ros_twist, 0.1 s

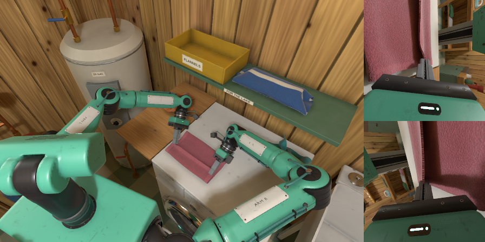R 468 -221 33, -69 26 -67, 65 -17 -74, 3. L 554 5 36, -78 -12 -61, -60 41 69, 2. Base. Camera 11 -306 899, 59 29 -75, 41 -91 -3

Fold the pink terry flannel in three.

right_twist: {linear: {x: 0.003, y: -0.003, z: -0.010}, angular: {x: 0.06, y: 0.10, z: -0.01}}
right_gripper: {position: 0.000}
left_twist: {linear: {x: 0.004, y: 0.000, z: -0.010}, angular: {x: 0.04, y: 0.09, z: 0.01}}
left_gripper: {position: 0.001}
cmd_vel: {linear: {x: 0.000, y: 0.000}, angular: {z: 0.00}}
